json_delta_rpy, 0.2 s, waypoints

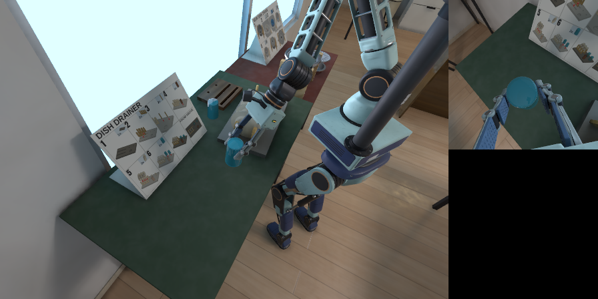R 95 502 227, 2 57 -82, 100 -2 1, 53. Base. Camera -308 780 796, 55 -33 -77, -46 -89 4

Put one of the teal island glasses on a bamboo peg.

{"arm": {"position": {"x": 39.2, "y": -33.9, "z": 14.9}, "rotation": {"roll": -0.3, "pitch": 0.0, "yaw": -2.1}, "grip": 0.31}}
